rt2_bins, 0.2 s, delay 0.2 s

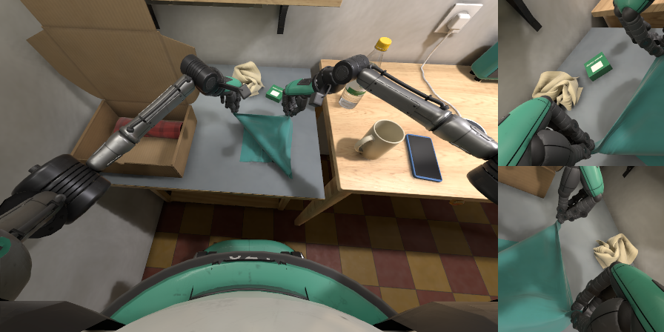R 565 -135 70, -1 0 -100, 64 77 0, 0, tips 15 43 121, 19 55 126, 5 41 122, -13 47 121, -28 49 109. L 583 50 72, 0 0 -100, -90 43 0, 0, tips 13 -43 125, 23 -47 125, 5 -51 126, -13 -47 122, -28 -49 110. Base. Head 0 55. Camera 129 0 542, 45 0 -89, 0 -100 0

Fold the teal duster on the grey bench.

0 137 128 119 128 127 134 254 128 128 128 128 128 128 128 128 128 128 128 128 128 128 128 137 128 120 128 128 128 255 128 128 128 128 128 128 128 128 128 128 128 128 128 128 128 128 128 128 128 128
